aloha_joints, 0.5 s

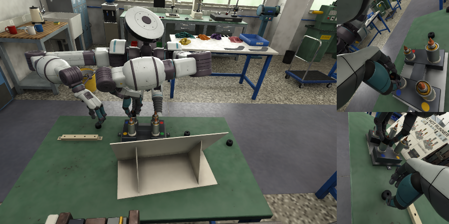R joints 126 80 -80 130 95 -59 0, 587 -261 64, 0 0 -100, 64 77 0, 39, tips 21 29 153, 34 88 155, 9 88 154. L joints 146 11 -100 93 131 -113 -142, 603 -66 120, -1 -1 -100, 71 -71 0, 20, tips 31 -38 153, 34 -82 155, 8 -75 153. Torso joints 249. Base. Camera 1422 33 717, -81 9 -58, 7 100 6
[2.554, 0.185, -1.740, 1.620, 2.281, -1.978, -2.481, 0.17, 0.031, -0.038, 0.153, 0.034, -0.082, 0.155, 0.008, -0.075, 0.153, 2.195, 1.402, -1.405, 2.275, 1.652, -1.031, 0.005, 0.33, 0.021, 0.029, 0.153, 0.034, 0.088, 0.155, 0.009, 0.088, 0.154, 0.249, 0.000, 0.000, 0.000]

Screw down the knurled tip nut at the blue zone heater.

[2.559, 0.187, -1.738, 1.624, 2.273, -1.983, -2.478, 0.20, 0.031, -0.035, 0.153, 0.033, -0.083, 0.155, 0.008, -0.076, 0.153, 2.194, 1.402, -1.405, 2.275, 1.652, -1.031, 0.005, 0.33, 0.022, 0.028, 0.154, 0.034, 0.088, 0.154, 0.009, 0.088, 0.154, 0.249, 0.000, 0.000, 0.000]
